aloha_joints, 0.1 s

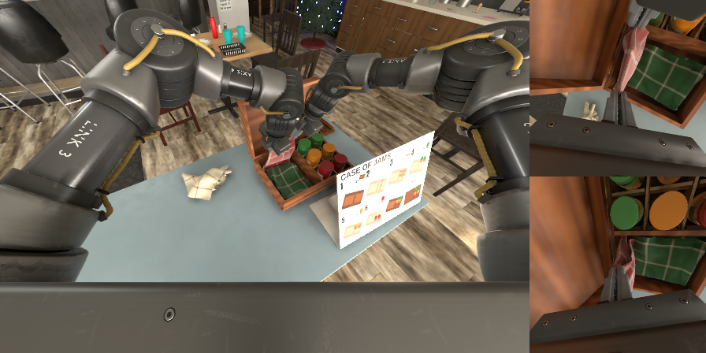R joints 103 18 -119 79 -46 11 27, 663 -118 187, 23 28 -93, -73 -58 -36, 2. L joints 104 -11 -116 79 -69 -3 127, 592 -25 187, 38 7 -92, -74 -58 -35, 4. Torso joints 776. Base. Head 0 54. Camera 123 0 662, 58 0 -81, 0 -100 0
[1.819, -0.186, -2.026, 1.381, -1.200, -0.055, 2.212, 0.03, 1.791, 0.319, -2.077, 1.382, -0.805, 0.199, 0.473, 0.02, 0.776, 0.000, 0.000, 0.000, -0.001, 0.950]

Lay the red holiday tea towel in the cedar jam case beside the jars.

[1.814, -0.198, -2.024, 1.419, -1.199, -0.066, 2.243, 0.00, 1.790, 0.354, -2.073, 1.460, -0.817, 0.152, 0.509, 0.04, 0.776, 0.000, 0.000, -0.001, -0.001, 0.950]
